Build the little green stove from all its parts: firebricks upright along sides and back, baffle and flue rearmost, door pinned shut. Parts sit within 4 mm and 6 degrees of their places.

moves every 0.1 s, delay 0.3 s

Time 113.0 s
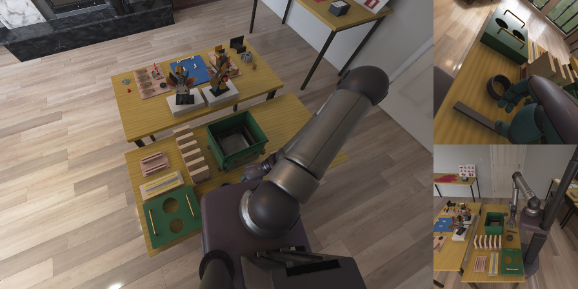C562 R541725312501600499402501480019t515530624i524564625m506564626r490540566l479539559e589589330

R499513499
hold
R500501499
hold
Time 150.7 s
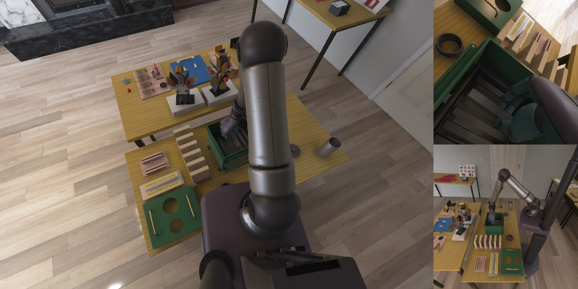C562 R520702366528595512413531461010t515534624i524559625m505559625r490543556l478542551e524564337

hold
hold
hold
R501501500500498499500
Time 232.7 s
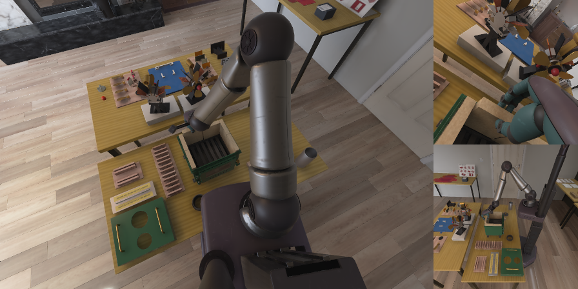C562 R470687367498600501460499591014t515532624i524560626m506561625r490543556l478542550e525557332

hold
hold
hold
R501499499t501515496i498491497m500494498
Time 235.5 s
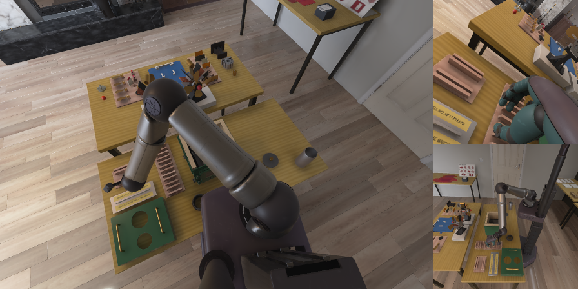C562 R412709316499600500458500591027t515525625i524568626m506567625r490540566l478539559e473583319

R465546467
R475542476
R484535484
R492522492
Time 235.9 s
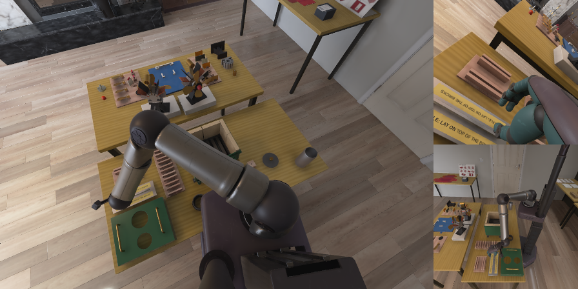C562 R399722304500600500458500591027t515525625i524568626m506567625r490540566l478539559e461599309

R497511496
hold
R501500499500499500500
hold
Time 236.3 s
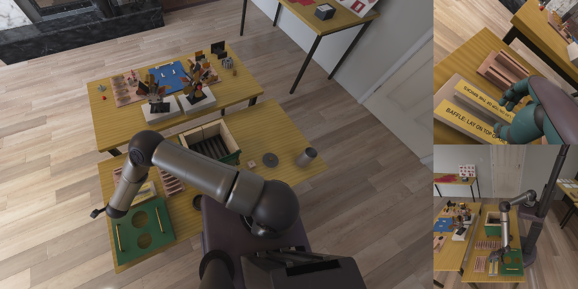C562 R393733299500600500458500591027t515525625i524568626m506567625r490540566l478539559e456612303

hold
hold
hold
hold
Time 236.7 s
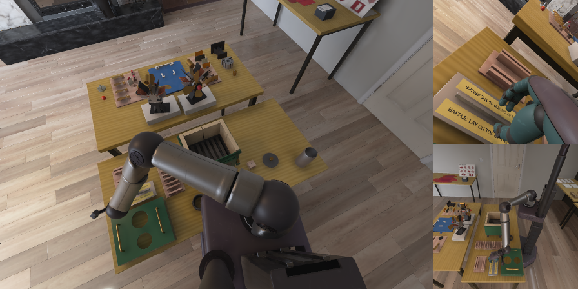C562 R393734298500600500457500590027t515525625i524568626m506567625r490540566l478539559e456613302

hold
R500499500
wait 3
R502506499t500506500i500494500m500496501
R502512499500501500500
R502517499t500502500i500497500m500498500
R501517499t501506499i499496499m500497499
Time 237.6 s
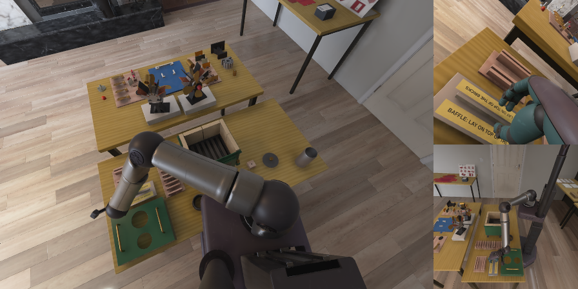C562 R393734299500600500457500590027t515526625i524568626m506567625r490540566l478539559e456613303

R501512500t500501500i500499500m500498500
R501507500
hold
hold
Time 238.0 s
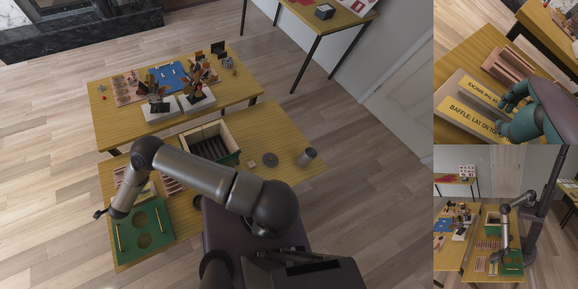C562 R393739298500600500458500591015t515532624i523562625m506563625r490540566l478539559e455617302

hold
Rt500505500i500494500m500494500
hold
Rt500505500i500493500m500494500
Rt500505500i500493500m500494500
Rt500505500i500494500m500494500
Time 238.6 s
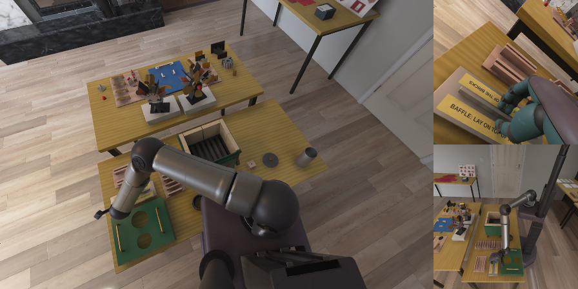C562 R393740299500600500458500591011t515534625i524560626m506559626r490540566l478539559e455618301

Rt500504498i499497498m500497498
Rt501512495i498494496m500495496r500500498l500501499
Rt502520492i497492496m500492495r500500497l501501497
Rt502520492i498490496m499492495
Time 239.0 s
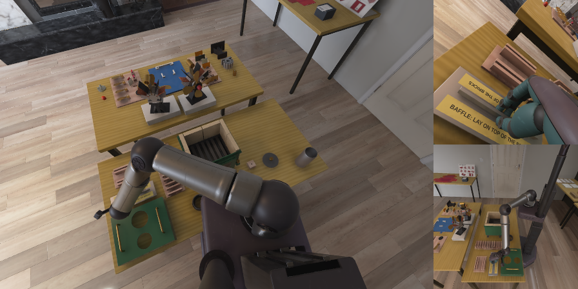C562 R393740299500600500458500591003t515536625i525554627m506554627r490540566l478539559e455618301

Rm499491495r500500497l501501497
R501494500i498490496r500500497
R501486500l500500498
R503471501r500500497l500500498
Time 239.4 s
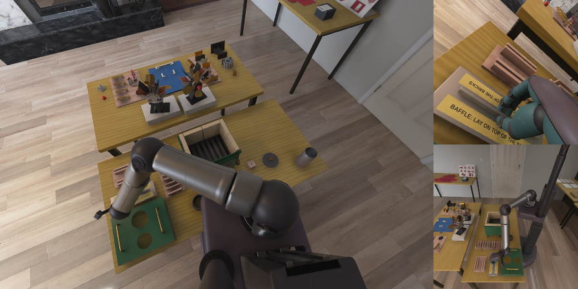C562 R393740299500600500458500591001t515538624i524554626m506554625r490540563l479539557e455618301

R505453502
R510441506r500501497l500501498
R516432510
R524431515
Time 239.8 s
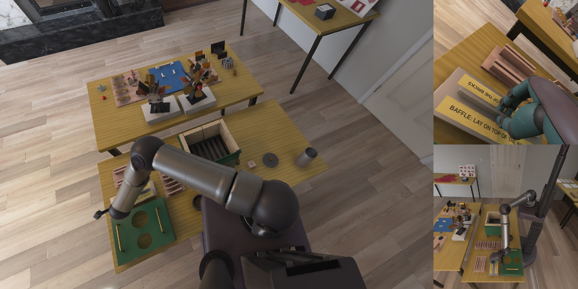C562 R394736299500600500458500591001t515538624i524553625m506554625r490540560l479540554e456613303

R531432520r500501499l500501499
R538437525e535442526
R543442528e539445525
R547448530t503519492r500501499
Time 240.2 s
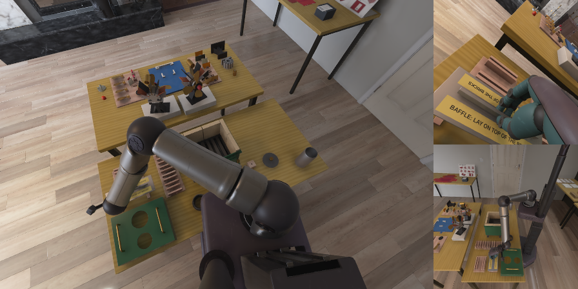C562 R397719301500600500458500591001t515538624i524553625m506554625r490541557l478541552e460599307

R551453532
R553458534
R556461536
R557465537
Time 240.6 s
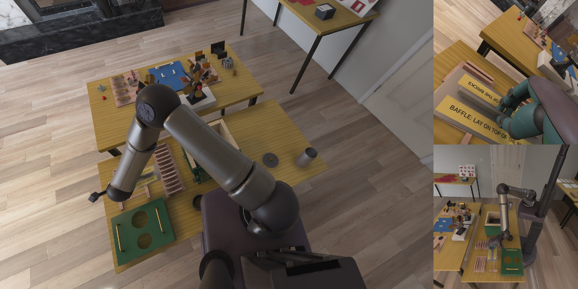C562 R411699311500600500458500591001t515538624i524553625m506554625r490542556l478542551e475576317

R559469538
R560472538
R561476539
R561478539
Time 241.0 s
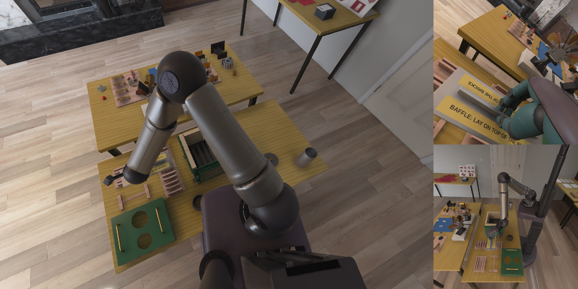C562 R425689321500600500458500591000t515538624i524553625m506554625r490542556l478542551e486566320

R562481540
R562484540
R563487541
R564491541e551488501
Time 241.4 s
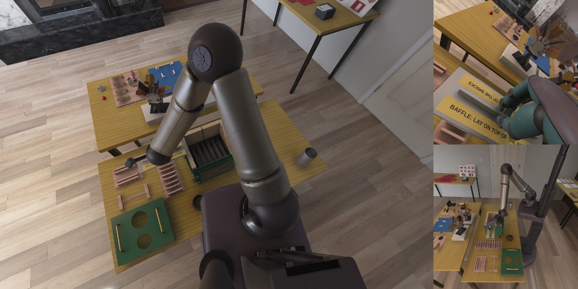C562 R443681333500600500458500591000t515538624i524553625m506554625r490542556l478542551e503554321

R564495541e550495504
R563501539e549502509
R560508538e546507513
R550514531e540514518
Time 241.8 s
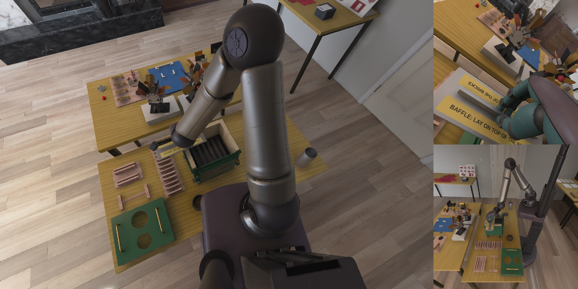C562 R462677347500600500458500591000t515538624i524554625m506554625r490542556l478542551e518548321

R537518522e530519520
R522517513e520518518
Re510512511
hold
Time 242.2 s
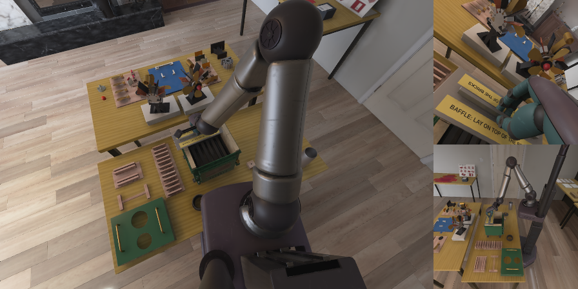C562 R481680360500600500458500591000t515538624i524553625m506554625r490542556l478542551e535551326

hold
hold
R501502499501500501500
R501505499
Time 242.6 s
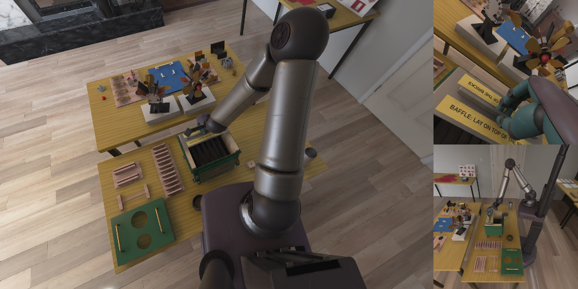C562 R485684362500600500458500591000t515538624i524554625m506554625r490542556l478542551e538554329

R501508499501500501500
R501508499501500501500
R501506500
R501503499
